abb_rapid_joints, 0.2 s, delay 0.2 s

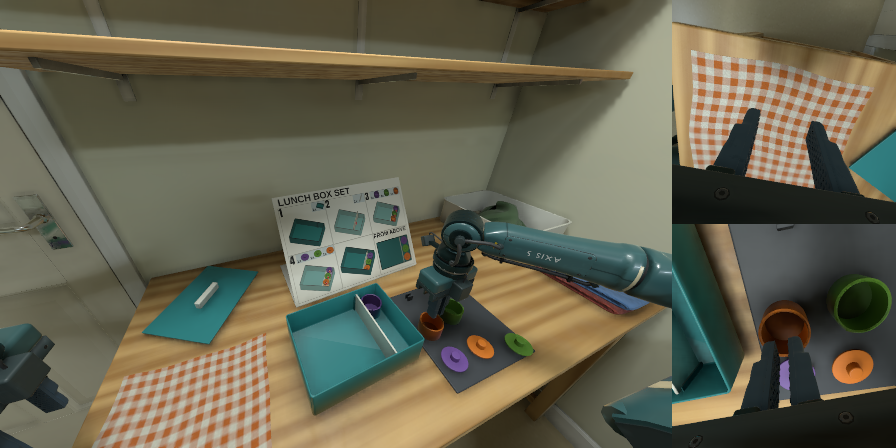R joints 77 73 -80 117 -95 89 34, 388 -328 84, 0 0 -100, 16 -99 0, 10. L joints 145 73 -143 133 -79 81 -35, 322 300 148, 1 0 -100, 100 5 1, 42. Torso joints 326. Base. Camera 117 -24 499, 84 -22 -49, -26 -97 0
T_ROB_R: MoveAbsJ [76.7,73.3,-80.3,117.0,-94.8,88.7,34.1], vmax, fine, tool0;
T_ROB_R: g_MoveTo 9.8;
T_ROB_L: MoveAbsJ [145.4,72.9,-142.8,132.6,-79.1,81.2,-35.1], vmax, fine, tool0;
T_ROB_L: g_MoveTo 42.4;
Set_torso [326.0];
Set_base [0.0,0.0,0.0];

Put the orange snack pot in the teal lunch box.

T_ROB_R: MoveAbsJ [78.1,72.8,-85.1,116.1,-96.0,85.3,34.0], vmax, fine, tool0;
T_ROB_R: g_MoveTo 9.9;
T_ROB_L: MoveAbsJ [145.6,72.9,-142.7,132.5,-78.9,81.4,-35.1], vmax, fine, tool0;
Set_torso [324.4];
